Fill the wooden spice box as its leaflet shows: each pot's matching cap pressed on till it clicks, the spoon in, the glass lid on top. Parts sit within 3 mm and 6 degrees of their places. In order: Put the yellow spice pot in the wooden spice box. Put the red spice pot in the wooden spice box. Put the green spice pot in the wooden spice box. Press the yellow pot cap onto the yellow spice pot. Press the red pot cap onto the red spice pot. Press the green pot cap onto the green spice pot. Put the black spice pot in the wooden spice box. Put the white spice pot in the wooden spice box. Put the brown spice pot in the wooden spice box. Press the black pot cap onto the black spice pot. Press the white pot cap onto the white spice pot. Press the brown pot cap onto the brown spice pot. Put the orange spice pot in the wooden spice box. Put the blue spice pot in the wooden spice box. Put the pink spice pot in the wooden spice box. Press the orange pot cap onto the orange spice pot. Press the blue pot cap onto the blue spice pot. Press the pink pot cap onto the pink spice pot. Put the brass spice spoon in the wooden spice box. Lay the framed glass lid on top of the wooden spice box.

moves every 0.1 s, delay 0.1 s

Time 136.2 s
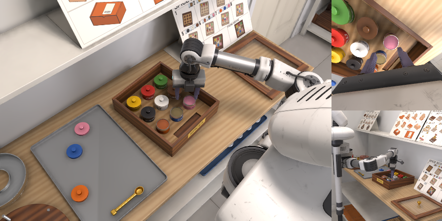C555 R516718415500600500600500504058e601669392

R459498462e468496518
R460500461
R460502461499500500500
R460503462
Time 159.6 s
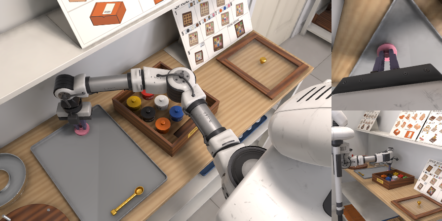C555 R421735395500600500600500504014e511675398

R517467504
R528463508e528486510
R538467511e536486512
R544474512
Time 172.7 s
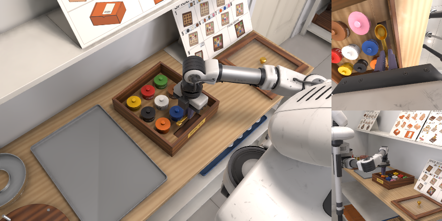C555 R520718397500600500574500432009e609672387

R500527500
R500530500
R500528500
R500522500
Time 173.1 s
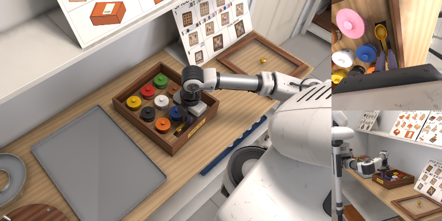C555 R520730396500600500574500432009e609678387

R500515500
R500509500
R500505500
R500504500501500500510
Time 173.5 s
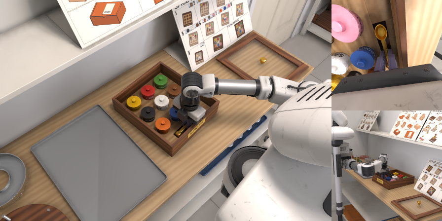C555 R520735396500600500574500433009e609680387

R500502500500500500508
R500500500500500500500
hold
hold
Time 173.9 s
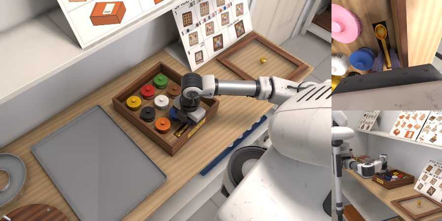C555 R520735396500600500574500433017e610680387

R500500500
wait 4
R503490502
R508479507
R517472517
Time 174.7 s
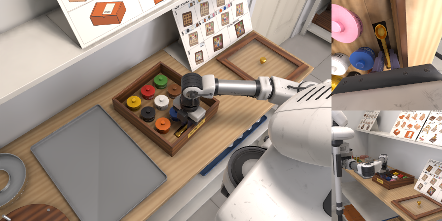C555 R521733397500600500574500433017e611678386

R527471526
R534474532
R537479535500500500529
R538485536
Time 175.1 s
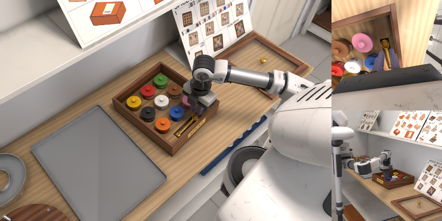C555 R532721408500600500574500432017e618675379

R538488537e514486482
R538490538e510483485
R539491538e507489489
R540494537
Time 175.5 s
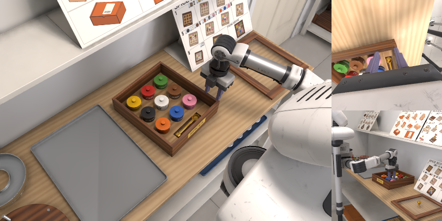C555 R549716424500600500574500432046e622670373

R540496538
R539497538501500500500
R539498538
R539500538
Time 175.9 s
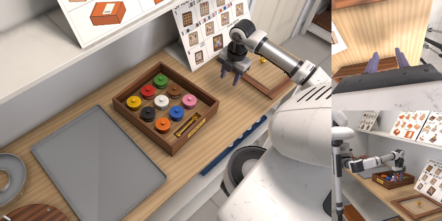C555 R565715439500600500574500432046e623671372

R539502539
R539504539
R539505538
R539506538
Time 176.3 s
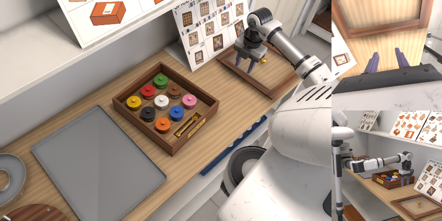C555 R582715455500600499574500432046e620671376

R539509538
R538512538501500500500
R536514536
R531515531
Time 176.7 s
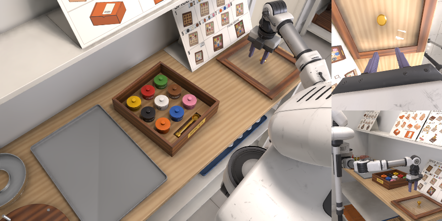C555 R598719471499600499574500432046e612673384

R524514525
R516512518
R509509512
R504505506
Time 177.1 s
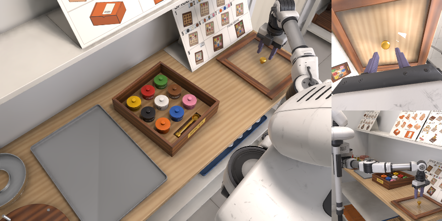C555 R608724480499600499574500433046e604675391

hold
hold
hold
hold
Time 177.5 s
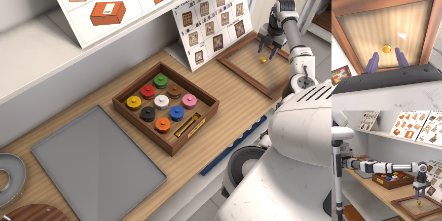C555 R609725481500600500574500433046e603675391

R497510498
R495519495
R496523496
R499519499500500500460
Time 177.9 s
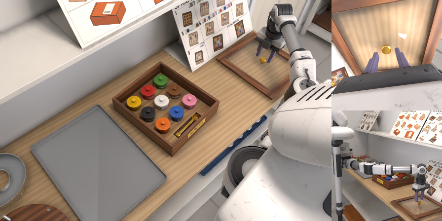C555 R607731479500600500574500433046e606679389

R500513500500500500460
R500506500500500500460
R500502500
hold
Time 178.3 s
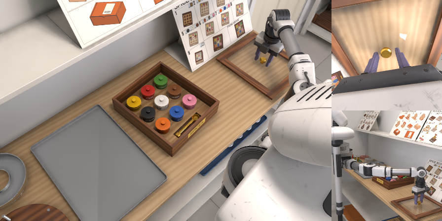C555 R607735479500600500574500433035e607680389

R500500500500500500465
hold
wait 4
R500489500
R500475500
